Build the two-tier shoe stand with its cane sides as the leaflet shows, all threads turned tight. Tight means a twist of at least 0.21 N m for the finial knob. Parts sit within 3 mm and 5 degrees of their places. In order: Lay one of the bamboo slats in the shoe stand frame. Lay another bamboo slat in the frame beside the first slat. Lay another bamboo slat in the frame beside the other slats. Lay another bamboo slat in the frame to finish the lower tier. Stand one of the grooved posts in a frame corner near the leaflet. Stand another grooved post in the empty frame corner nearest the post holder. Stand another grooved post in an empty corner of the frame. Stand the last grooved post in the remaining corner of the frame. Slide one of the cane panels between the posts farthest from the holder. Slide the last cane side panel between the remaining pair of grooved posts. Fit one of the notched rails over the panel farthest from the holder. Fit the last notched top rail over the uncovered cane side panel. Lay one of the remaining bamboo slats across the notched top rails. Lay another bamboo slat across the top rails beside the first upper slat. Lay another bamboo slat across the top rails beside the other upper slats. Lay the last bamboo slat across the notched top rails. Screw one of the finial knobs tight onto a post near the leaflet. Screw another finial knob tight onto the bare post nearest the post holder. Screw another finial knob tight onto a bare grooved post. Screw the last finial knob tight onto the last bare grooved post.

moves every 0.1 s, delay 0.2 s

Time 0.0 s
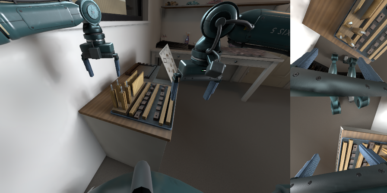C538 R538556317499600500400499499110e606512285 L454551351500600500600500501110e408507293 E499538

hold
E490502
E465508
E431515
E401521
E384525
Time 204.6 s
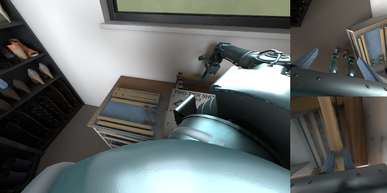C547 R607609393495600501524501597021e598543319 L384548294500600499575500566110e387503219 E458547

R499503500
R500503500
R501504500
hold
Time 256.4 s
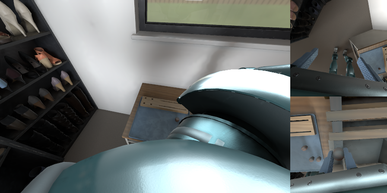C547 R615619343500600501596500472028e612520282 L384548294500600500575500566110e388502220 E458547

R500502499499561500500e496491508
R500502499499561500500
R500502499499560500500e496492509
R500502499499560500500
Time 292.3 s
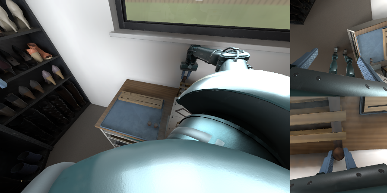C547 R579619409500600500401500514028e580547335 L384548294500600500575500566110e388503220 E458547

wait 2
R500502500500525500500
R500502500500550500500
R500502500500559500500
R500502500500560500500
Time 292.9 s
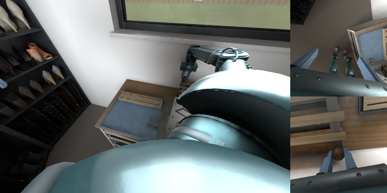C547 R579619409501600500407500538028e580547336 L384548294500600500575500566110e388503220 E458547

R500502500500560500500
R500502500500560500500
R500501500500560500500
R500501500500560500500
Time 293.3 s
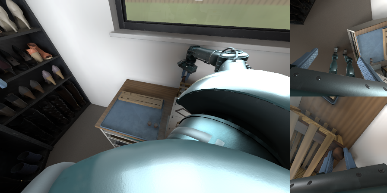C547 R579619409501600500481500598028e580547336 L384548294500600500575500566110e388503220 E458547

R500501500500560500500
R500501500500560500500
R500501500500560500500
R500501500500559500500
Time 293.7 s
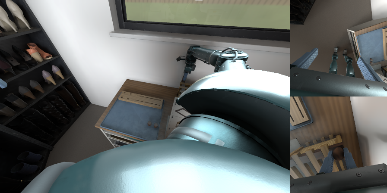C547 R579619409500600500557500582028e580547336 L384548294500600500575500566110e388503220 E458547

R500501500500559500500e500496501
R500501500500560500500
R500501500500560500500
R500501500500560499500
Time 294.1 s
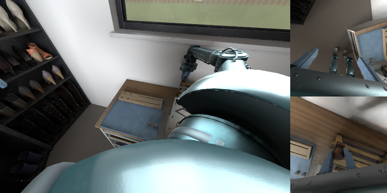C547 R579619409500600500600500508028e580546336 L384548294500600500575500566110e388503220 E458547

R500501500500560500500
R500501500500559500500
R500501500500559500500
R500501500500559500500
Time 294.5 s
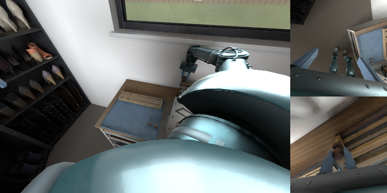C547 R579619409500600500568500427028e580546336 L384548294500600500575500566110e388502220 E458547

R500501500500559500500
R500501500499560500500
R500501500499560500500
R500501500500559500500
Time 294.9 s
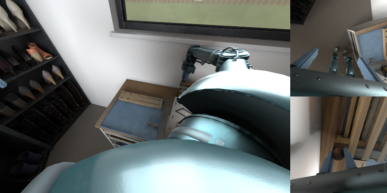C547 R579619409500600500487500401028e580546336 L384548294500600500575500566110e388502220 E458547

R500501500500560500500
R500501500500556500510
R500500500500535500509
hold
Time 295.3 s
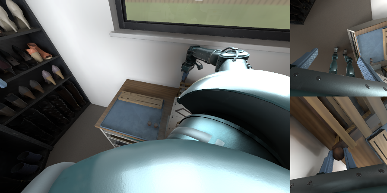C547 R579619409501600500415501448028e580547336 L384548294500600500575500566110e388502220 E458547

hold
R500500500
hold
hold
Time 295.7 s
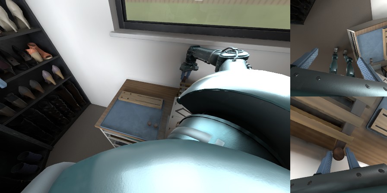C547 R579619409501600500406501466037e580547336 L384548294500600500575500566110e388502220 E458547

hold
R500500500500476500500
R500500500500451500500
R500500500500441500500
R500500500500440500500
R500500500500441500500
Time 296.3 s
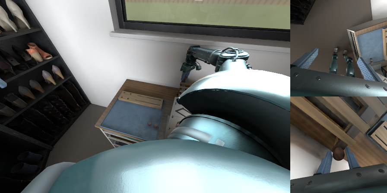C547 R579619409500600500431500427037e580547335 L384548294500600500575500566110e388502220 E458547

R500500500500441500500e499496502
R500500500500440500500
R500499501500440500500
R500500500500441500500
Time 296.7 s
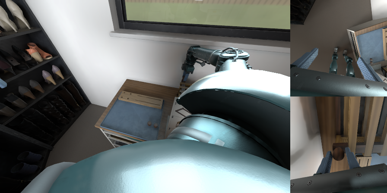C547 R579619409500600500514500401037e580546336 L384548294500600500575500566110e388502220 E458547

R500501500500441500500
R500501500500440500500
R500500500500440500500
R500500500500441500500
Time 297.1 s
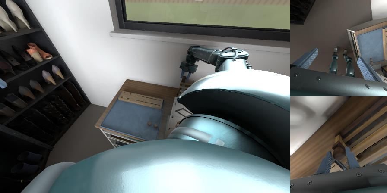C547 R579619409500600500586500448037e580547336 L384548294500600500575500566110e387503220 E458547

R500500500500441500500
R500500500500440500500
R500500500500440500500
R500500500500441500500
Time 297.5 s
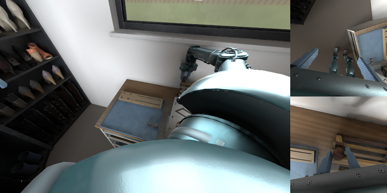C547 R579619409500600500594500534037e580547336 L384548294500600500575500566110e387503220 E458547

R500500500500441500500
R500500500500441500500
R500500500500441500500
R500500500500440500500
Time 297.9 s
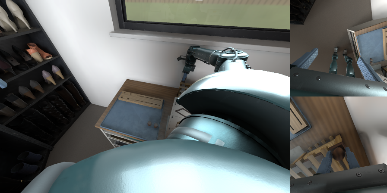C547 R579619409501600500532500595037e580547336 L384548294500600500575500566110e387503220 E458547

R500500500500444500463
R500500500500465500500
hold
hold
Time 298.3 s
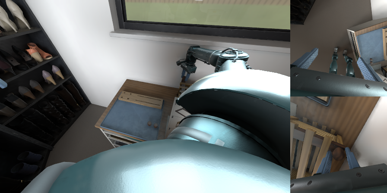C547 R579619409501600500452500588030e580547335 L384548294500600500575500566110e387503220 E458547

R501500500499504500500
R501500500500525500500
R500500500500547500500
R500500500500557500500
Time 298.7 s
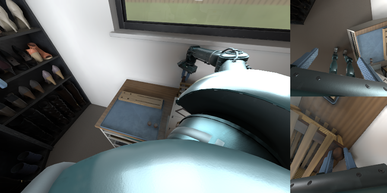C547 R579619409500600500455500589028e580547335 L384548294500600500575500566110e388503220 E458547

R500500500500559500500
R500500500500560500500e499497502
R500500500500560500500
R500500500500559500500
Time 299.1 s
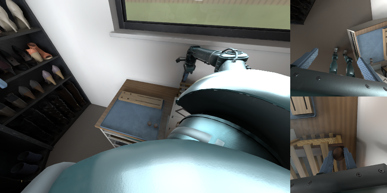C547 R579619409500600500537500593028e580547336 L384548294500600500575500566110e388503220 E458547

R500500500500559500500
R500500500500560500500
R500500500500560500500
R499500500500559500500
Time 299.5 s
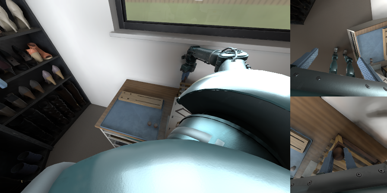C547 R579619409500600500595500530028e580547336 L384548294500600500575500566110e387503220 E458547

R499500500500559500500
R500500500500560500500
R500500500500560500500
R500500500500560500500
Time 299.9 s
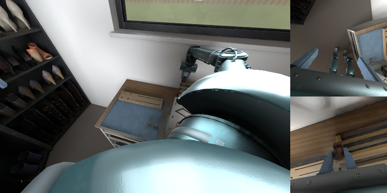C547 R579619409500600500583500445028e580547336 L384548294500600500575500566110e387503220 E458547

R500500500500559500500
R500500500500559500500
R500500500500560500500
R500500500500560500500
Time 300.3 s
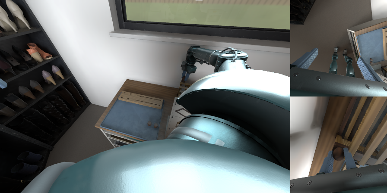C547 R579619409500600500509500400028e580547336 L384548294500600500575500566110e387503220 E458547

R500500500500559500500
R500500500500559500500e500496501
R500500500500556500510
R500500501500535500509
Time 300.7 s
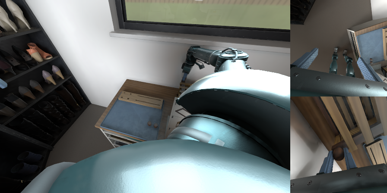C547 R579619409500600500428500430028e580547336 L384548294500600500575500566110e387503220 E458547

R500500500500513500500
hold
hold
hold
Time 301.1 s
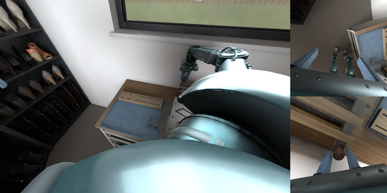C547 R579619409500600500406500466037e580546336 L384548294500600500575500566110e387503220 E458547

R500500500500475500500
R500500500500450500500
R500500500500441500500
R500500500500441500500
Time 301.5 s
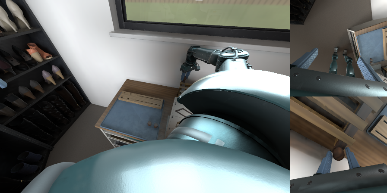C547 R579619409500600500431500427037e580546336 L384548294500600500575500566110e388503220 E458547

R500500500500440500500
R500500500500440499500
R500500500500440499500
R500500500500441500500
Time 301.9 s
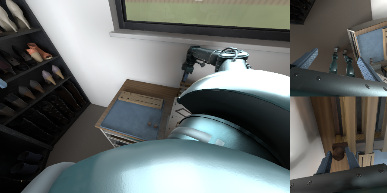C547 R579619409500600500503500400037e580547336 L384548294500600500575500566110e388503220 E458547

R500500500500441501500
R500500501500441500500
R500500501500440500500
R499500500500440500500
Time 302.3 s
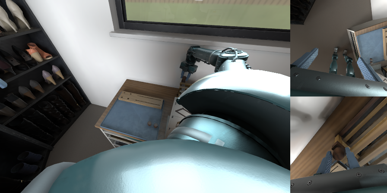C547 R579619409500600500579500439037e580547336 L384548294500600500575500566110e387503220 E458547

R500500500500441500500
R501500500500441500500
R500500500500440500500
R500500500500440500500
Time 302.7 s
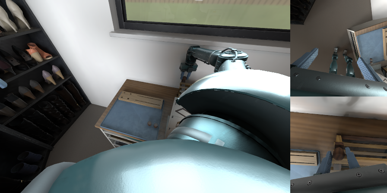C547 R579619409501600500597499523037e580547336 L384548294500600500575500566110e387503220 E458547

R500500500500441501500
R500500500500441501500e500497500
R500500500500440500500
R500500500500441500500
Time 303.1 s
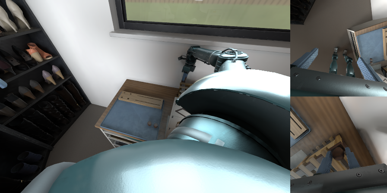C547 R579619409500600500543500590037e580547336 L384548294500600500575500566110e387503220 E458547

R500500500500441500500
R500500500500445500463
R500500500500465500500
R500500500500487500500
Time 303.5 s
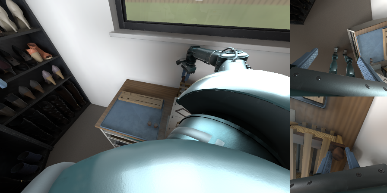C547 R579619409500600500459500591036e580547336 L384548294500600500575500566110e387503220 E458547

hold
R500500500500504500500
R500501500500525500500
R500501500500547500500
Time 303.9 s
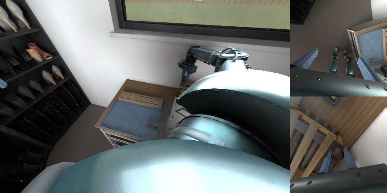C547 R579619409500600500450500587028e580547336 L384548294500600500575500566110e387503220 E458547

R500501500500558500500
R500501500500559500500
R500501500500559500500
R500501500500560500500
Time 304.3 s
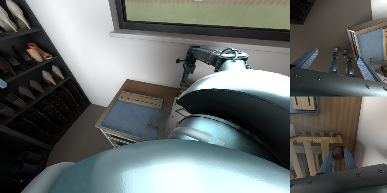C547 R579619409500600500526500597028e580547336 L384548294500600500575500566110e388503220 E458547

R500501500500560500500
R500501500500559500500
R500501500500559500500
R500501500500560500500
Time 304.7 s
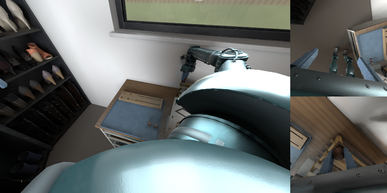C547 R579619409500600500591500540028e580547336 L384548294500600500575500566110e388503220 E458547

R500501500500560500500e499497502
R500501500500559500500
R500501500500559500500
R500501500500559500500
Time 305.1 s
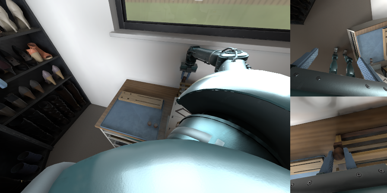C547 R579619409500600500589500454028e580547336 L384548294500600500575500566110e388503220 E458547

R500501500500560500500
R500501500500560500500
R500501500500560500500
R500501500500559500500
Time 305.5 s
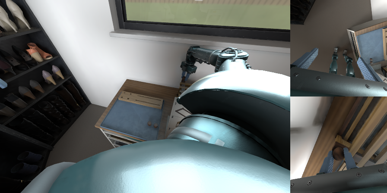C547 R579619409501600500520500402028e580547336 L384548294500600500575500566110e388503220 E458547

R500501500500559500500
R500501500500559500500
R500501500500560500500
R500500500500556500510
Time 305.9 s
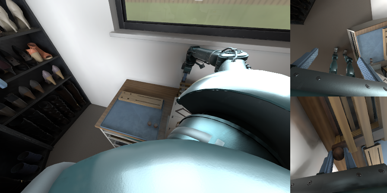C547 R579620409500600500437500423028e580547336 L384548294500600500575500566110e388503220 E458547

R500500500500535500509
hold
hold
R500500501500500500500
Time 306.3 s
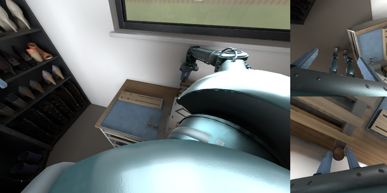C547 R579620408500600500406500466037e580547336 L384548294500600500575500566110e387503220 E458547

hold
hold
hold
hold
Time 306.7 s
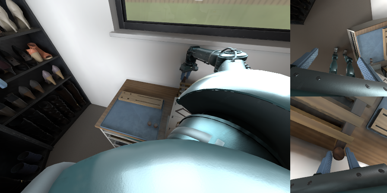C547 R579620409500600500406500466037e580547336 L384548294500600500575500566110e387503220 E458547

hold
hold
R499500500
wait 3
R500500500500476500500
R500500500500451500500
R500500500500442500500
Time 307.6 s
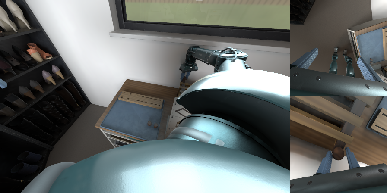C547 R579620409500600500407500462037e580547336 L384548294500600500575500566110e387503220 E458547

R500500500500441500500
R501500500500441500500
R501500500500441500500e500497500
R500500500500442500500
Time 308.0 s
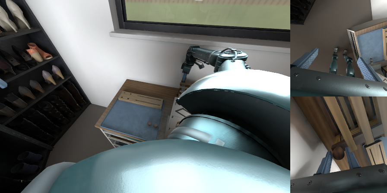C547 R579620409500600500480500402037e580547336 L384548294500600500575500566110e387503220 E458547

R499500500500442500500
R500501500500441500500
R500501500500441500500
R500500500500441500500
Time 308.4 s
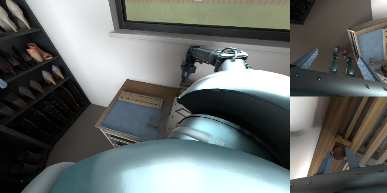C547 R579620409500600500553500415037e580547336 L384548294500600500575500566110e388503220 E458547

R500499500500442500500
R500500500500442500500
R500500500500441500500
R500500500500441500500
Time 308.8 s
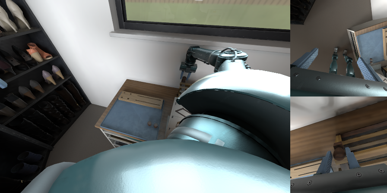C547 R579620409500600500599500487037e580547336 L384548294500600500575500566110e388503220 E458547

R500500500500441500500
R500500500500442500500
R500500500500442500500
R500500500500441500500
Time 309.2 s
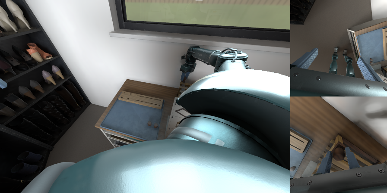C547 R579620409501600500573500569037e580548336 L384548294500600500575500566110e387503220 E458547

R500500500500441500500
R500500500499441500500
R500500500499441500500
R500500500500441500500e500497502
